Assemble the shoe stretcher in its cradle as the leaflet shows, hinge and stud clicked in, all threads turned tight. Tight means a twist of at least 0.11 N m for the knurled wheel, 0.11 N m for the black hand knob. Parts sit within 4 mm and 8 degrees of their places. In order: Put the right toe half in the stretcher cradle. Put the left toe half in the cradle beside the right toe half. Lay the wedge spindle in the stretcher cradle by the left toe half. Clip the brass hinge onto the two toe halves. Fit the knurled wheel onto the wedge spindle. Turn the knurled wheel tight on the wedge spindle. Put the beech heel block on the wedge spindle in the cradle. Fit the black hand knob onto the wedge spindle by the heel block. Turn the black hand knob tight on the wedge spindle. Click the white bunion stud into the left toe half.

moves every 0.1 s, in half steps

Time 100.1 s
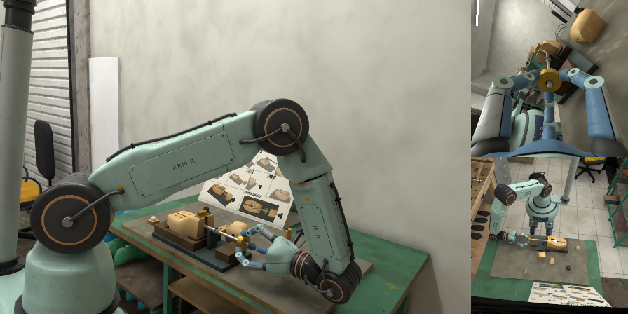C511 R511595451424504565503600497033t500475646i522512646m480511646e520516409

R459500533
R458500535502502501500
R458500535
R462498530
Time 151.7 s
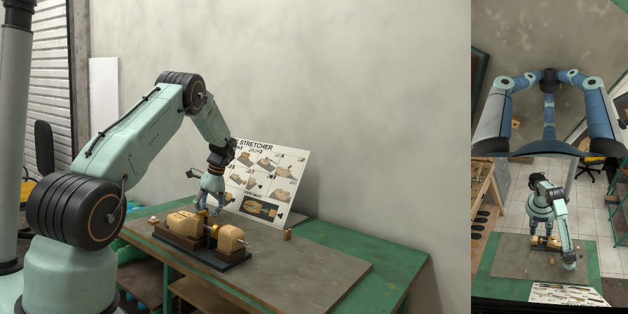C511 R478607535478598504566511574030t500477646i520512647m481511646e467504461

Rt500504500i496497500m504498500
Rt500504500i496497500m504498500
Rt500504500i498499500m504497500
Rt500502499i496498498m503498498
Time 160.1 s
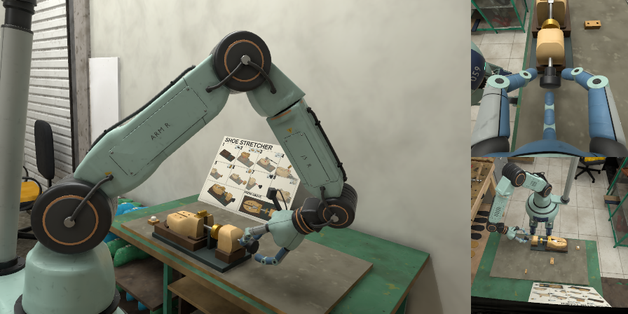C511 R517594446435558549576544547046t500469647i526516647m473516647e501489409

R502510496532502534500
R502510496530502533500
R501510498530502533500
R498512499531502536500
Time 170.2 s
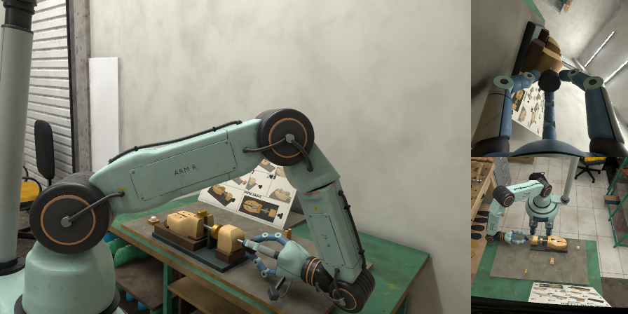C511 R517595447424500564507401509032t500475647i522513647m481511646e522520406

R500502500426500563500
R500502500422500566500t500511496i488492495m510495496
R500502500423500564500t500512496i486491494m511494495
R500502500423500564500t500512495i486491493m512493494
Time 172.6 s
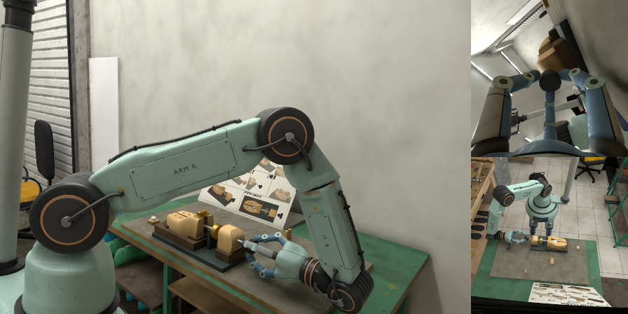C511 R516595447424500565443547433036t500474647i524514647m480512646e522519405

hold
Ri501501500m496502500
hold
hold
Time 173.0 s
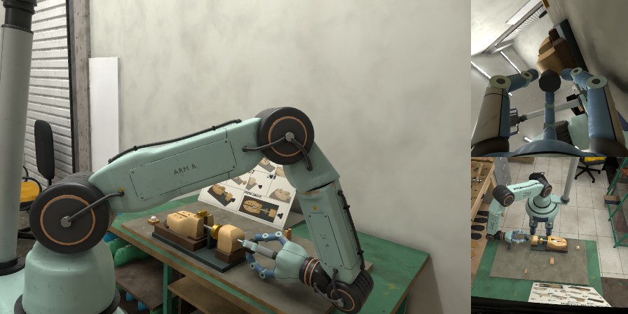C511 R516595447424500565443547433042t500471647i526515647m476514646e522519405

Rm498501501
Rt500499500
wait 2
R500502500533498474500
R500502500565498445500
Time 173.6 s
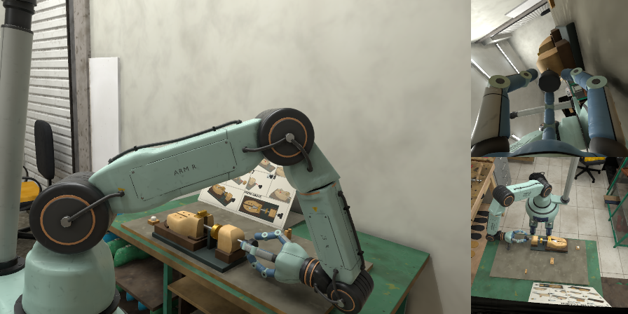C511 R516595447423500564451565442044t500470647i525515647m474515647e522520405

R500502500576500437500
R500502500579500437500
R502502501577500436500
R502502501577502436500
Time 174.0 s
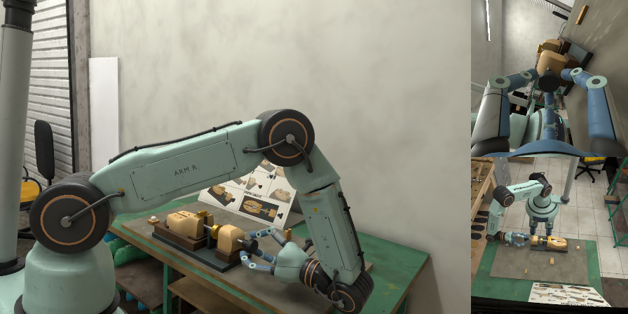C511 R516595447424500565495600494044t500470647i525515647m474515647e522520405

R500502500579500437500
R500502500576500437500
R502500501580500435500
R502500501577500436500
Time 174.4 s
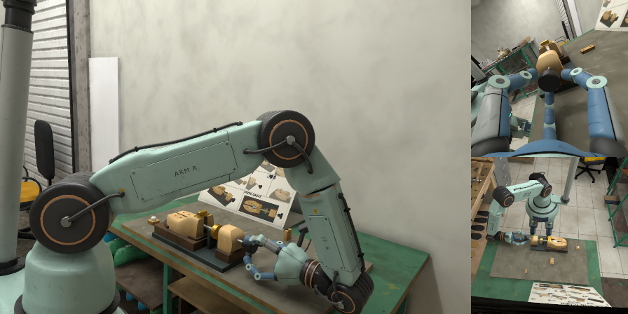C511 R516596447424499565540577549044t500470647i525515647m474515647e522521405

R501500503580500435500
R501500503580500435500
R502500501577500436500
R502500501577500436500
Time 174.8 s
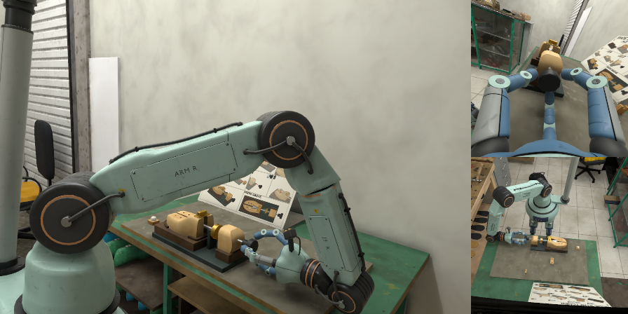C511 R517596447423500564564511576044t500470647i525515647m474515647e522521406

R501498503576500437500
R501498503577500436500
R502498501580500435500
R500498500579500437500
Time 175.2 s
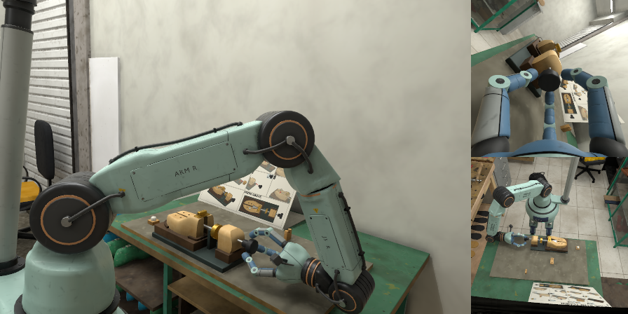C511 R517595447423499564551438560044t500470647i525515647m474515647e522521406

R500498500577502436500
R500498500578502434500
R500498500577500436500
R500498500572500440500t500506500i495497500m505497500
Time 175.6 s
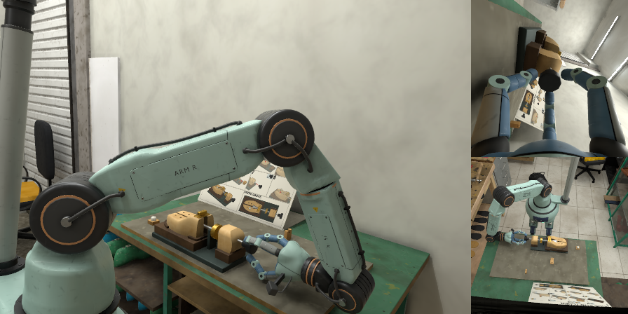C511 R517595447423500564509401510044t500470647i525515647m474515647e522520406

R500500500545500464500t500510500
R500500500515500487500t500505500i495497500m505497500
Rt500499500i500499500m505497500
Rt500504498i496496498m504498498
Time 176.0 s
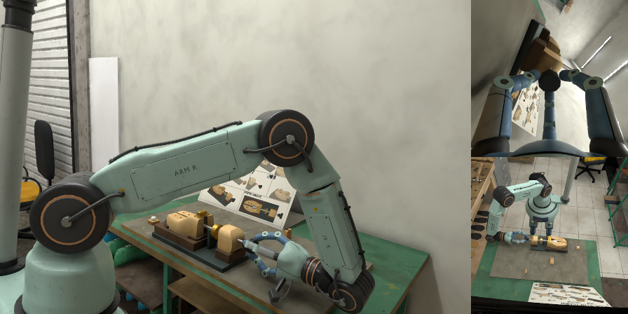C511 R517595447423500564498400497035t500474647i523514647m480512647e522520406

Rt500509497i491493496m508495496
Rt500513496i487492494m510494495
Rt500510496i489493495m508495496
Rt500509497
hold
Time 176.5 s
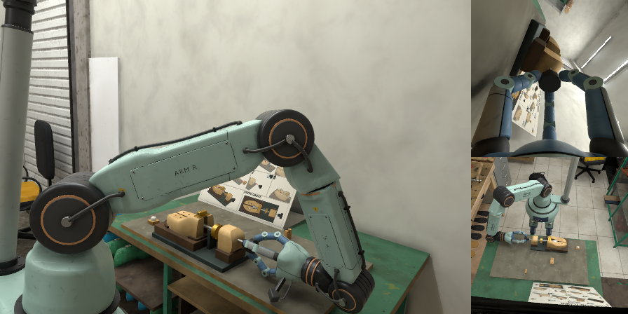C511 R517595448423500564498400497032t500476647i521513647m480511646e522520406

R501500498494500504500
R500500500466500528500
R500500500438500552500
R500502500426500563500
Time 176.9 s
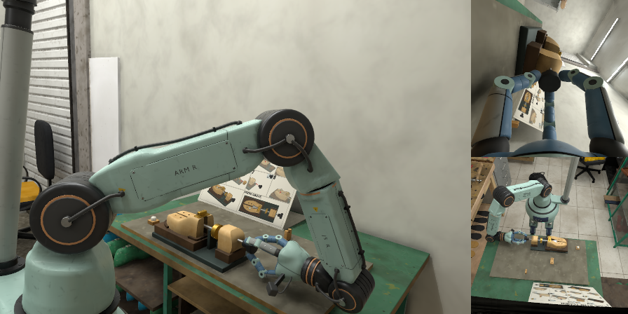C511 R517595447423500564519404522032t500475647i521513647m481511646e522520406

R500502500423500564500t500511496i488492495m509494496
R500502500423500564500t500512495i487491494m511493495
R498502499422500566500t500513495i486491494
R498502499422500566500
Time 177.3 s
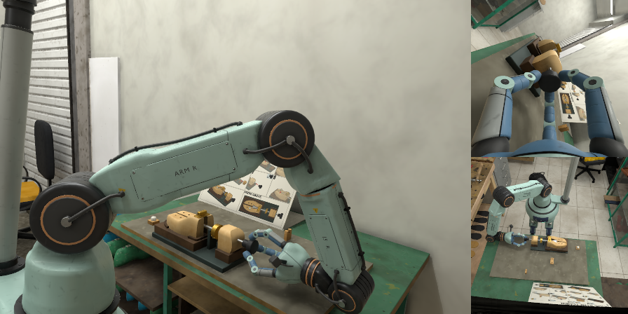C511 R517596447424500564553443563032t500476647i521513647m481511646e522521406

R498502499422500566500i486491493
R498500499420498565500t500512495
R498500499421498563500
R498500499423500564500
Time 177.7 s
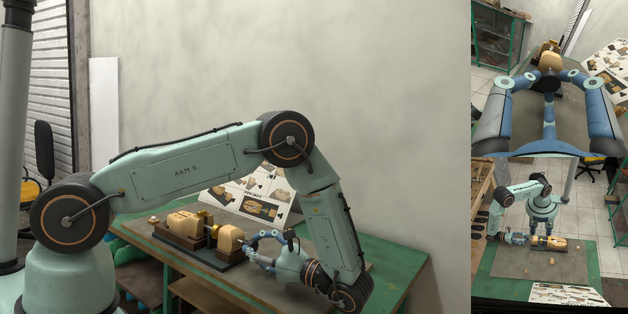C511 R516596447423500564562526574031t500476647i521513646m480511646e522521406

R499500497422500566500
R498500499423500564500
R498500499421500563500
R499500497421500563500
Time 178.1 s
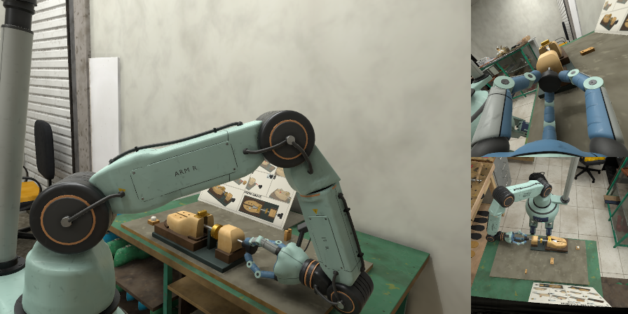C511 R516596447424499565532586539031t500476647i521513646m481511646e522521405

R498498499423500564500
R498498499423500564500
R500498500420500565500
R500498500421500563500
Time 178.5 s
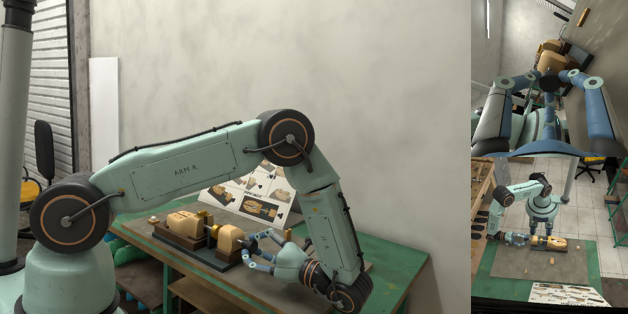C511 R516595447424500565491599490031t500476647i521513646m481511646e522520405

R500498500420500565500i487490493
R500498500423500564500
R500498500429500561500t500509497i490492496m509494496
R500498500454500538500t500503499i496497499m503498499
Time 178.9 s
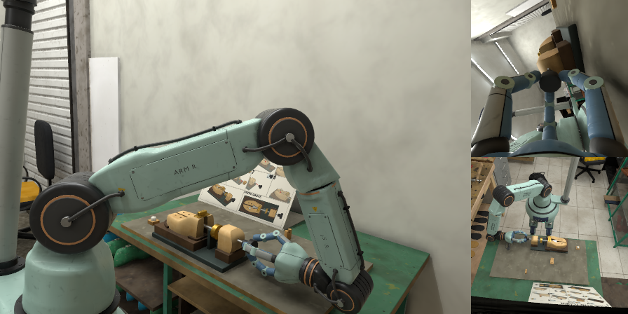C511 R516595447424500565445554436032t500476646i521513646m481511646e522520405

R500500500485500513500t500499500i500501500m499500500
Rt500497500i502502500m497501500
Rt500495500i503503500m495502500
hold
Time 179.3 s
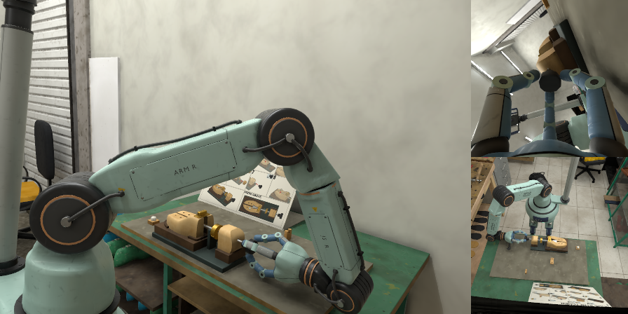C511 R516595447424500565442547433038t500473647i524515647m478513646e522520405

Ri502501500m497502500
Ri501499500m498501500
hold
Rm499501500
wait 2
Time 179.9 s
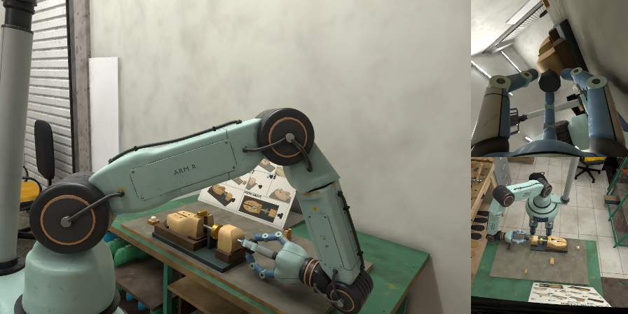C511 R516595447424500565443547433043t500470647i526515647m475515646e522520405

R500500500532500471500
R501502498565500445500
R501502498576500437500
R500502500577500436500
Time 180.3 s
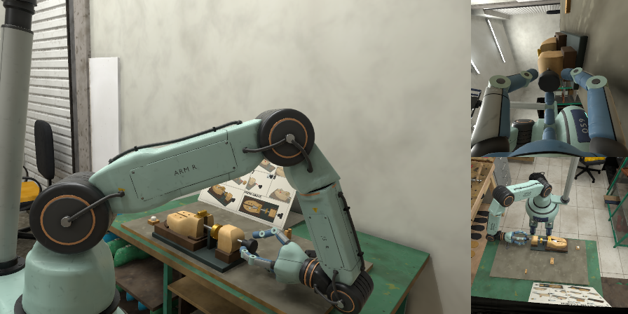C511 R516595447424500565470589465044t500470647i526515647m475515646e522520405

R500502500580500435500
R500502500577500436500
R502502501577500436500
R501500503577500436500
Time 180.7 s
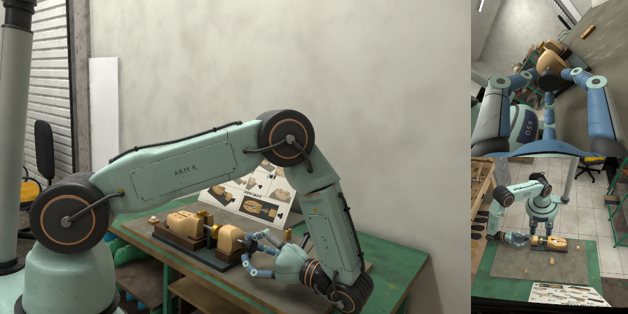C511 R516596447424500565512598515044t500470647i526515647m475515646e522520405

R501502503580500435500
R502502501577500436500
R502500501577500436500
R502498501580500435500
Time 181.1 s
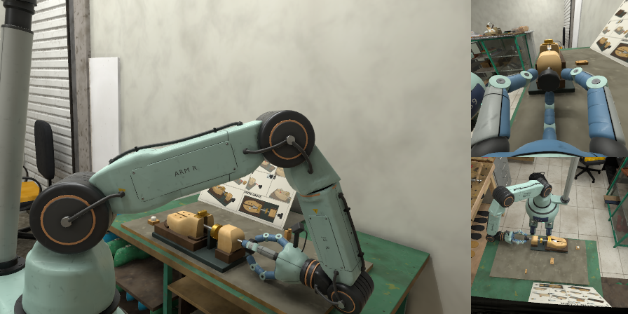C511 R516596447424500565557547567044t500470647i526515647m475515646e522521405

R501500503580500435500
R501500503576500437500
R500498500576500437500
R500498500577500436500
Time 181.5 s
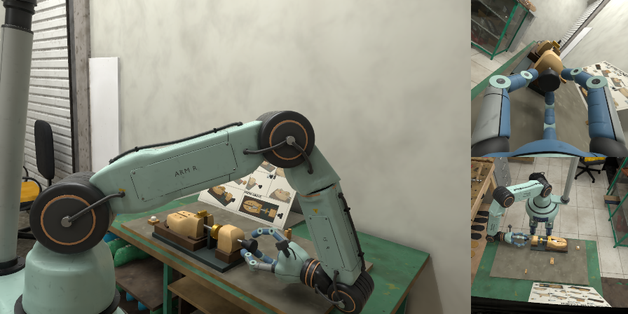C511 R517596447423499564562473573044t500470647i526515647m474515646e522521406

R502498501577500436500
R501498503577500436500
R500498500580500435500
R500498500577500436500
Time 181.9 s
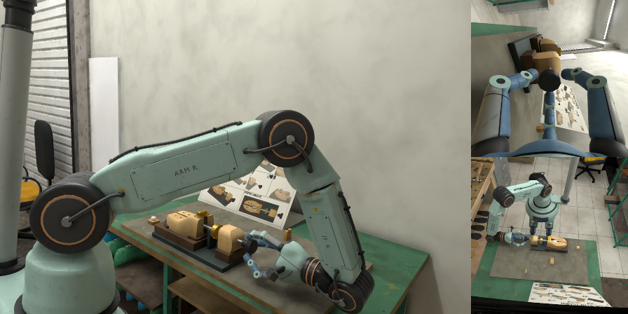C511 R517595447423499564532413538044t500470647i526515647m474515646e522521406

R500498500578500434500
R500498500572500440500t500506500i495497500m505497500
R500500500545500464500m508495500
R500500500515500487500t500506500i495497500m504497500
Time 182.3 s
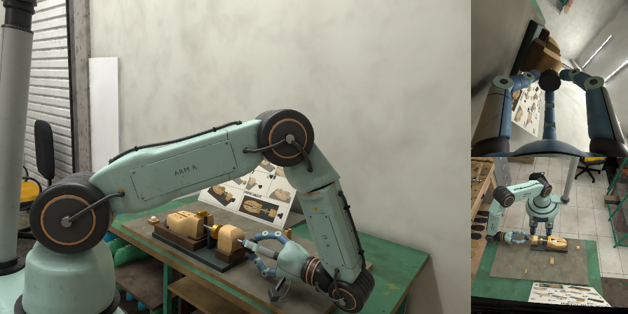C511 R517595447423500564499400499037t500474647i523514647m478513647e522520406

Rt500500499i499499499m504497500
Rt500504499i495496498m502499499
Rt500509497i490493496m508496497
Rt500512496i487491494m511494495
Rt500509496i490493495m509495496
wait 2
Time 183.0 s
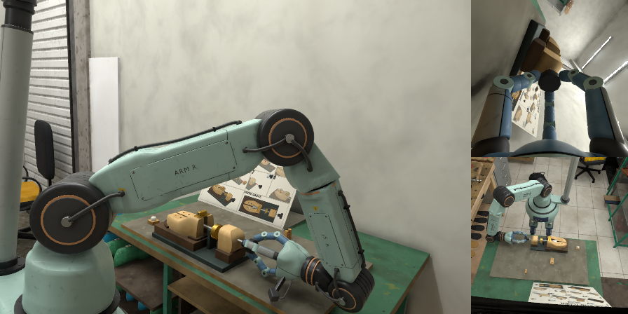C511 R517595448423500564498400498032t500475646i521513647m481511646e522520406

R501500498496500504500t500509497m508496496
R501502498469500527500
R500502500438500552500
R500502500424500563500
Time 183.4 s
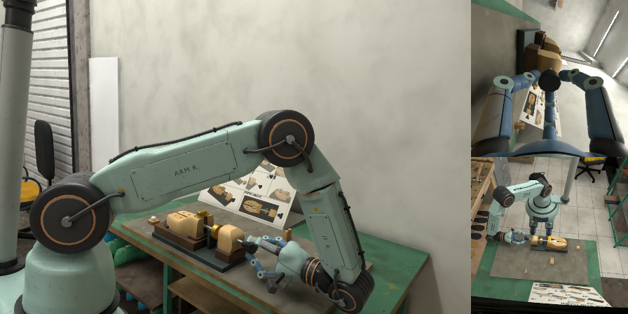C511 R517595447423500564524407528032t500475647i522513647m481511646e522521406

R500502500421500563500t500511496i488492495m509494496
R500502500423500564500t500512496i487491494m511493495
R500500500423500564500i486491494
R498500499420500565500
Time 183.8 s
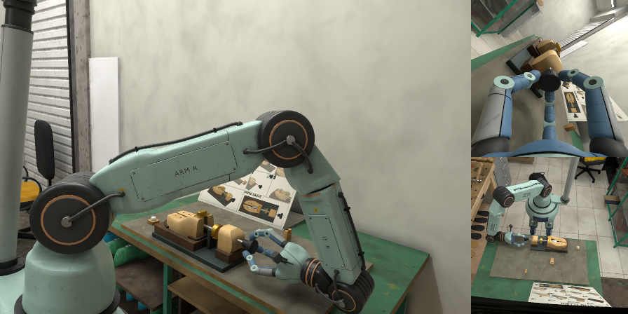C511 R517596447423500564559459570032t500475647i521513646m481511646e522521406

R498502499420500565500t500512495
R498502499422500566500
R498500499423500564500
R498500499420500565500
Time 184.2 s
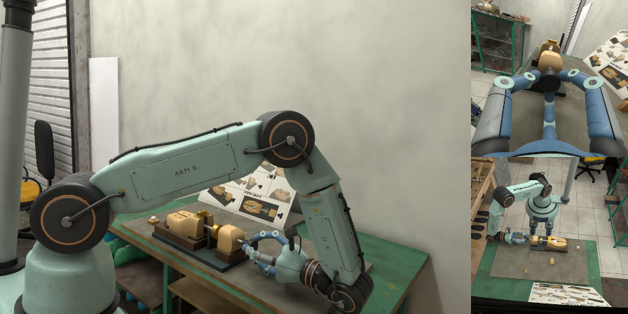C511 R516596447423500564560535572031t500476647i521513646m481511646e522521406

R498500499423500564500
R498500499422500566500
R498498499423500564500
R498498499421500563500
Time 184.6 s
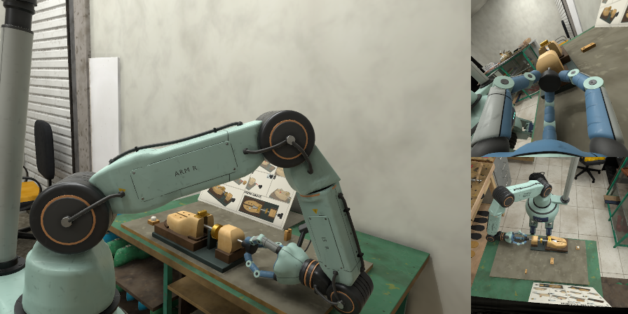C511 R516596447424499565527591532031t500476646i521513647m481511646e522521406

R498498499421500563500
R498498499423500564500
R498498499422500566500
R500498500420500565500
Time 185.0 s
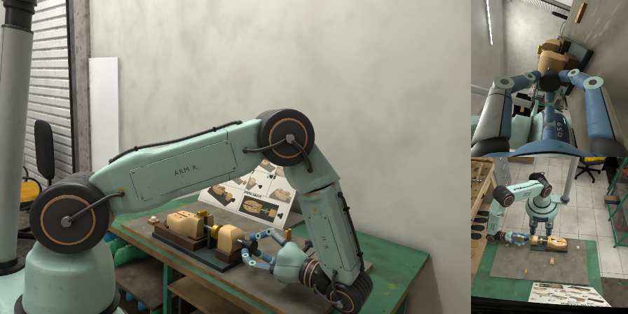C511 R516595447424500565478594475031t500476646i521513647m481511646e522520405

R500498500421498563500
R500498500420500565500
R500498500427500562500t500509497i490492496m509494496
R500498500454500538500t500503499i496497499m503498499
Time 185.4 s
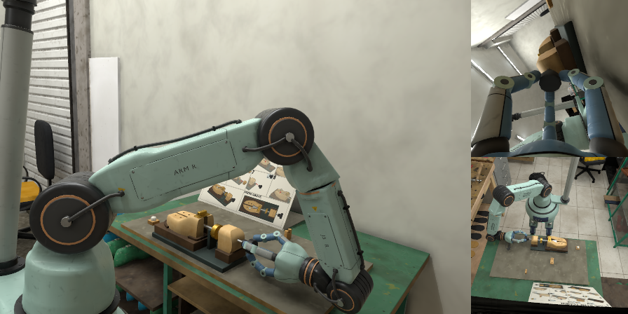C511 R516595447424500565444550434032t500476647i522513647m481511646e522520405

R500500500485500513500t500499500i501501500m499500500
Rt500497500i502502500m497502500
Rt500495500i504502500m496502500
hold
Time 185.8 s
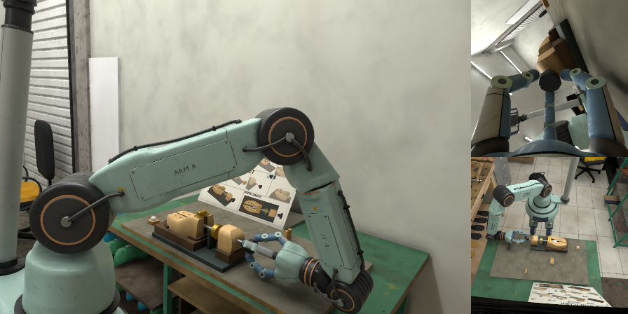C511 R516595447424500565443547432038t500472647i524515647m479513646e522520405

Rt500498500i502501500m496502500
hold
Ri500500499
Rm498500500
Ri500499500
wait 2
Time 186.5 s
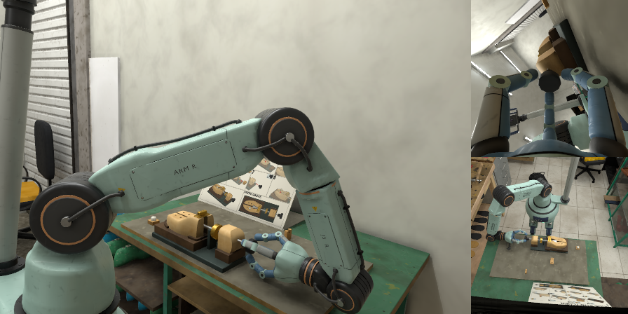C511 R516595447424500565443547433044t500470647i526515647m474515646e522520405

R500500500534500472500
R500500500568500445500
R500502500577500436500
R500502500577500436500
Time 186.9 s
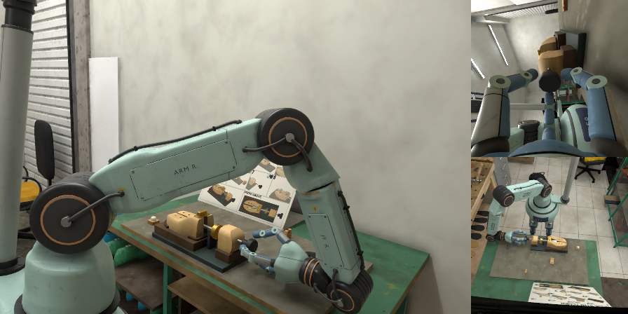C511 R516595447424500565466585459044t500470647i526515647m474515646e522520405

R500502500579500437500
R500502500580500435500
R502502501580500435500
R502502501580500435500
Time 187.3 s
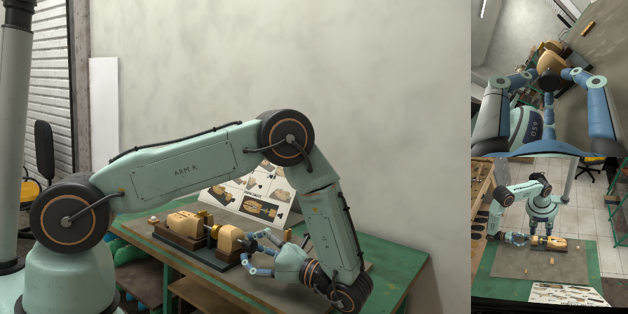C511 R516595447424500564514598517044t500470647i526515647m474515646e522520405

R502502501577500436500
R501500503577500436500
R501500503580500435500
R502500501580500435500
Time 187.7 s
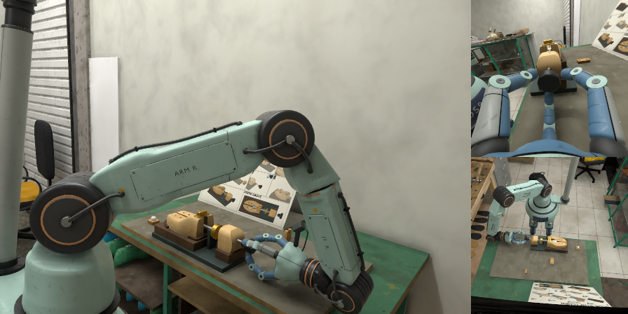C511 R516596447423500564554554565044t500470647i526515647m474515646e522521406

R502500501579500437500
R502500501573500438500t500505500i495497500m505498501
R499500502546502462500m509495501
Rt500505500i495497500m504498500
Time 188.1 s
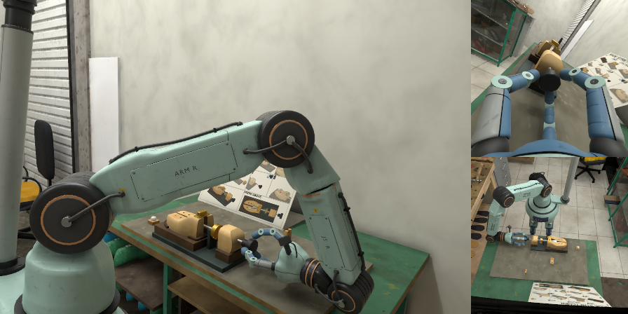C511 R516596447424499565564493576037t500474647i523513647m477513647e522521406

Rt500501500i499500500m505497500
Rt500505498i493496497m505497497
R500500500t500509497i488493495m510494495
Rt500512495i485490493m513493493
hold
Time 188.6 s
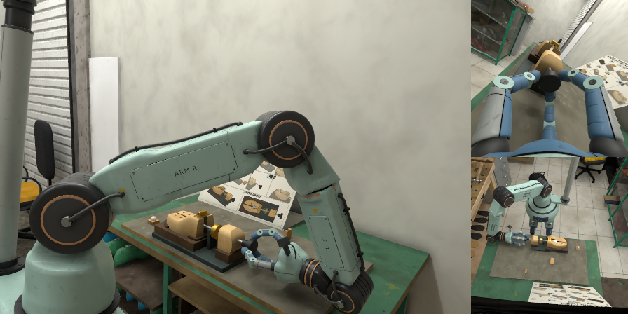C511 R516596447424499565564492576032t500475647i521513647m481511646e522521406

R500500500494500504500
R501500498466500528500
R501500498438500552500t500510496
R498500499424498563500t500511496i485491493m512492494
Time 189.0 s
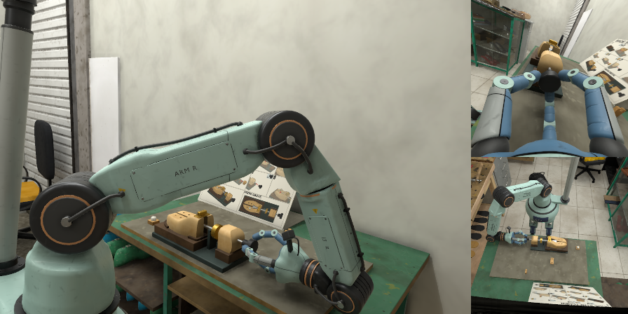C511 R516596447424499565563525574032t500476646i521512647m481511646e522521406

R498500499423498564500t500513495i483489492m514491493
R498500499423500564500t500514494i482488490m516490491
R499500497421500563500t500515494i481488490m517490491
R499498497420500565500
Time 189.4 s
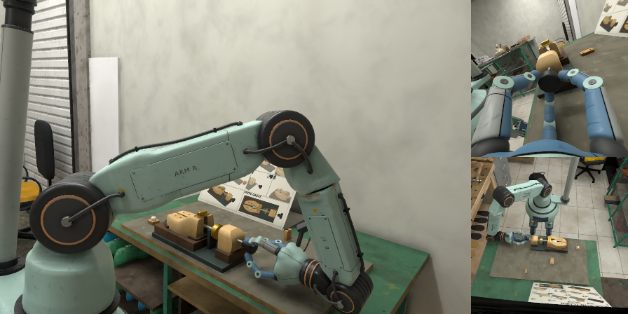C511 R516596447424500564534585540031t500476646i521512646m481511646e522521406

R498498499420500565500
R498498499423500564500
R498498499422500566500
R500498500420500565500
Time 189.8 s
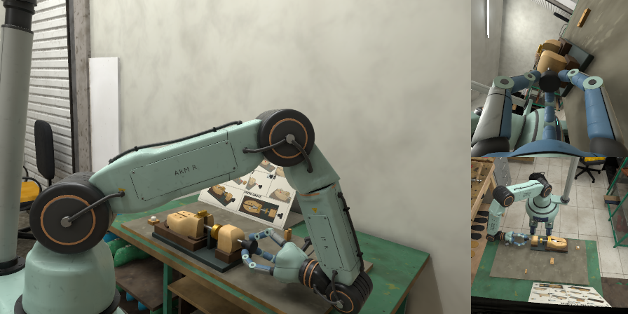C511 R516595447424499565485597483031t500476646i521512646m481511646e522520405

R500498500420498565500
R500496500422498566500
R500498500425500561500m514488492
R500498500453500537500
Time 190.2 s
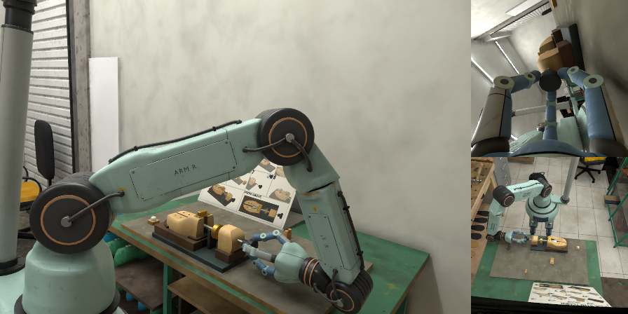C511 R516595447424500565446554436031t500476646i525508646m485514646e522520405

R500500500488500510500i476495490m510484493
R500502500518500487500i473498490m507484493
R500502500534500472500t500511495i481494492m508492495
R500502500524500479500t500504498i494498498m503497498
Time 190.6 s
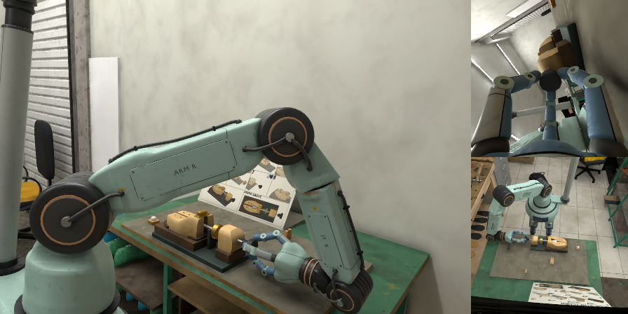C511 R516595447424500565450563441031t500476646i524510647m483512646e522520405

Rt500499500i503498500m502502499
Rt500497500i505499500m501503499
Rt500495500i506500500m498504500
Rt500490500i507506500m488505500
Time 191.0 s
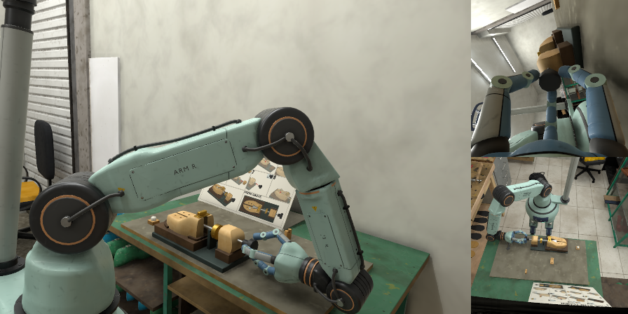C511 R516595447424500565452567443038t500472646i529509647m483516645e522519405

Rt500492500i503506500m488503501
Rt500496500i500506500m491501501
Ri498503500m496499501
Rt500501500i498502500m498499500
